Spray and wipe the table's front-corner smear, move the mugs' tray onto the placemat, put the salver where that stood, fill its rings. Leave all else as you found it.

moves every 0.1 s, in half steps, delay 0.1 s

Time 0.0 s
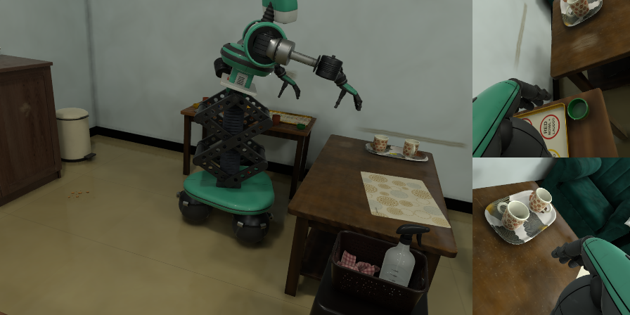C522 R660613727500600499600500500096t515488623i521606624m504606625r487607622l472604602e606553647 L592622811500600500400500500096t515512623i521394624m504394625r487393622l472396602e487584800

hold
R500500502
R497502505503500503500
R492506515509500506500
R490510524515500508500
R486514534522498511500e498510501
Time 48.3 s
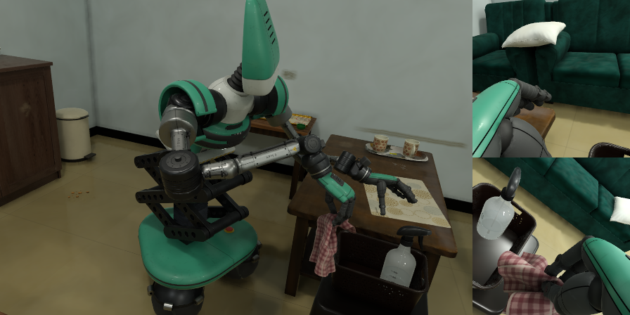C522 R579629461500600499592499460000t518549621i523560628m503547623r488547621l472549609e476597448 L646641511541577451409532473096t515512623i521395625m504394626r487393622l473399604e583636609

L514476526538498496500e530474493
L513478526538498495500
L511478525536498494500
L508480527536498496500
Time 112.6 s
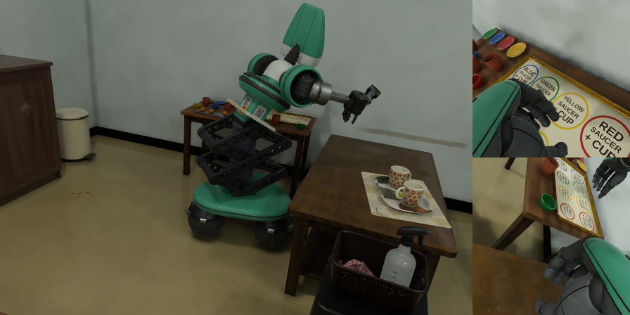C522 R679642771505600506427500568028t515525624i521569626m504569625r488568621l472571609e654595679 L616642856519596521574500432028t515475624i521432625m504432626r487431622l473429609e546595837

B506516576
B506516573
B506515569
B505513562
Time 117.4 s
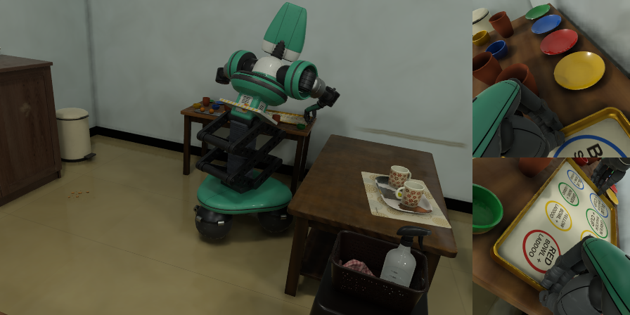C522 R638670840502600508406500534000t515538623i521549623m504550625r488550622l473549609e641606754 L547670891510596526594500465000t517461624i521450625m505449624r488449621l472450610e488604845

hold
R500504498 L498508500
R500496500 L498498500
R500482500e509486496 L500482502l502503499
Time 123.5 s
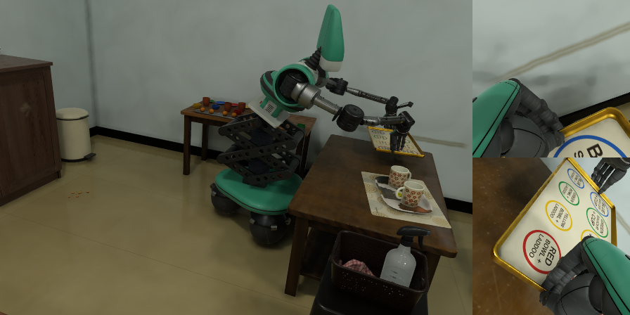C522 R717657688507600498525500597000t514538623i518549624m504549625r488550621l473549609e634603632 L760657783526596493474500403000t517461624i521450625m505449624r488449621l472450609e668601809

R501530548500524500500 L577524514500520498500e527508455
R503536531500516498500 L553534512500514498500
R507542516500508498500e503510521 L526540510
R505548505e503512523 L510544509
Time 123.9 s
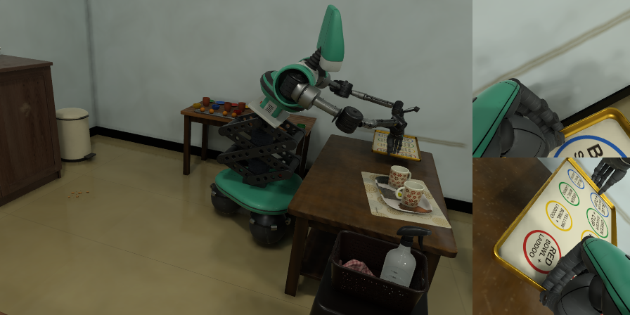C522 R718665697507600497538500592000t514538623i518550624m504550625r488550621l473549609e635606636 L774665785525596489461500408000t517462624i521450625m504449624r488449621l473450609e673602800

R502546499e500518518 L503544505
R499546498e498520516 L499542504
R501538496e499514512 L500534502
R499526498 L500520502
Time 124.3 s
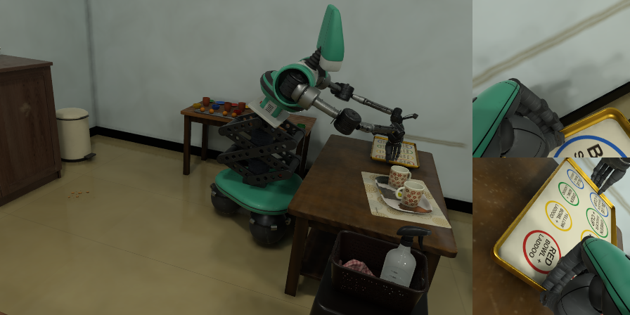C522 R719675698507600497538500592000t514538623i518550624m504550625r488550621l473549609e635609641 L775675786526596489461500408000t517462624i521450625m504449624r488449621l473450609e674606795

R497516495t505526488i502488494m501489493r500495497 L499514504502500500500t503471487i498514494m500505498l501502499
R496506489t502510497i501496499m500496498r500498499 L502504509t501490497i499505498m500502499r500501499l500501500
R494502482t500499500i499500500m499500500r500501500l500501500 L505498515t500501500i500499500m500499500r500499500l500499500
R497500487t499498500i496501500m499501500l500502500 L502494511i500498500m500498500r500498500
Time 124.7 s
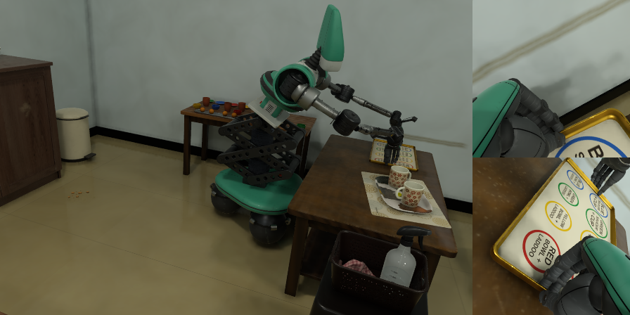C522 R718679698507600498538499592000t515538623i521551625m504552626r488552622l473549609e634611643 L775679786525596489460500408000t516465625i521451625m504450624r488450620l473451609e674608793

R499500496t499499500i499498499m500498499r501498499l500501500 L497494503t501495499i500498501m500499501r500499501l500499500
R501498502t500499500i500498499r501498499l500501500 L497494497t501493498i500498500m500499500r500499500l500499500
R501496504t500496500i499502499m501502499r501502499l500504500 L497492495t501496498i500496500m500496500r500496500l500496500
R501484502t500490500i500511499m500514500r500516501l500511500 L499484498t501503498i500488501m500489500r500489500l499488500
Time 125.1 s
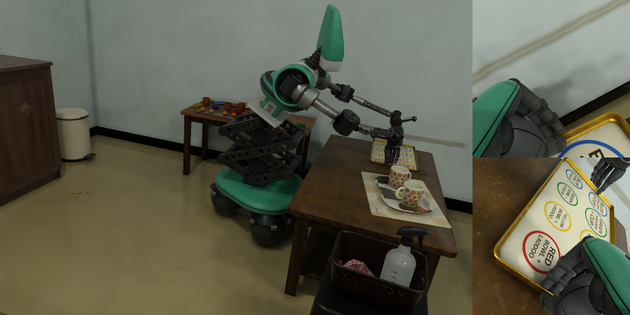C522 R719679697507600497539500592002t514536623i518552625m503552626r489552622l473550609e634611642 L775678786525596490461501408004t516467625i521449625m504449625r488448621l473449609e674608793

R500470500t501487501i501516501m501515499r500513500l499516500 L498472500t500510499i500484501m500487501r500484501l499484500
R500450498t501492501i502512502m500512500r499509500l500512500 L498450500t499509500m500488501
R498430500t501498501i502506501r499504499l500508500 L499428498t499504500l500491500
R498414500i502501500r499503500l500506500 L498412500t499500500
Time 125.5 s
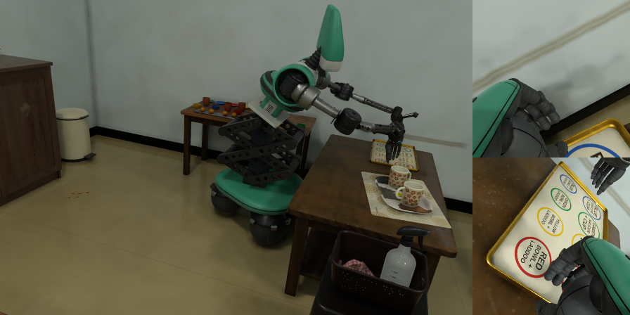C522 R719670698507600497539500592028t515524624i519567625m504567625r488566622l472566609e635609640 L775670786526596490461501408026t516475624i521434625m504434625r488433622l472433609e674606796

R498408500e509458478 L499410498i500499500
R500420500e508460483 L500422498
R500442502e507472489 L500442500
R498470501i500501500 L500470502
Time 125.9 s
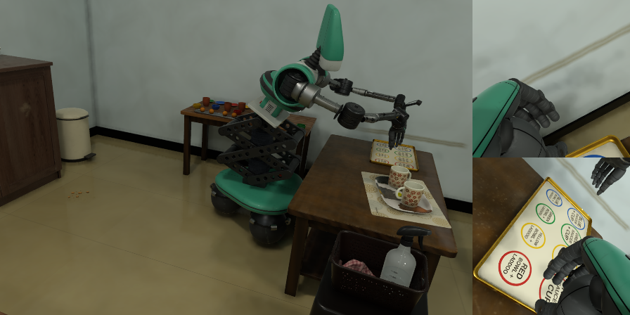C522 R719653698507600497539500592027t515526625i521567625m504568625r488568622l472570609e636601635 L775652786526596490461501408027t515475624i521432626m504432625r488432622l472430609e673600801

R500490500
hold
hold
hold
Lt500504501i500494501m500497500r500501499
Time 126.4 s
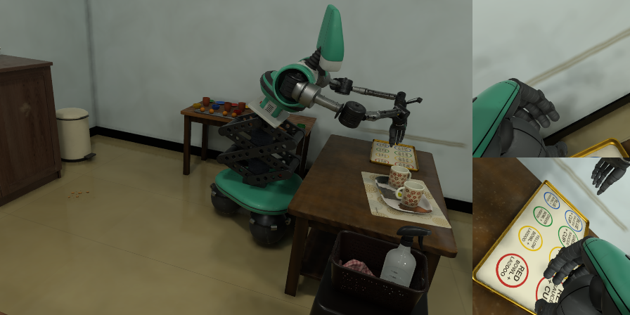C522 R719650698507600497539500592027t515526625i521568625m504568625r488568622l472571609e636599634 L775650786526596490461501408027t515474624i521432626m504432625r488432622l472430609e673599801

Lt500515502i501482502m501488501r500512493l502505499
Lt500528501i502474501m501475502r501524476l504519489
Lt500531498i502470497m502469500r502526457l507532468
Lt500523497m502474499r501515454l505525459
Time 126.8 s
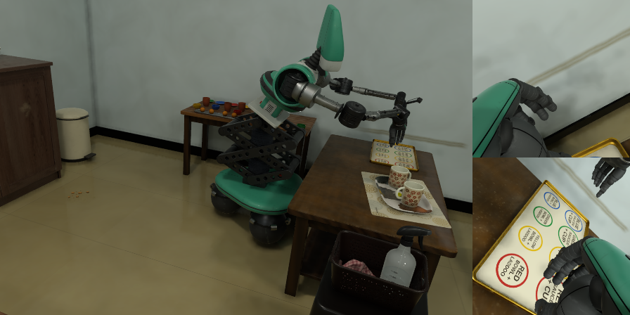C522 R719651698507600497539500592027t515526625i521568625m504568625r488568622l472571609e636599634 L775650786526596490461501408068t515495626i523410627m504414627r489452605l476444602e673599801

Li501489498m502485498r500504472l502510468
Lt500505499m501494499r500499488l500501484
Li500499500r501499497l500498494
Ll500499496
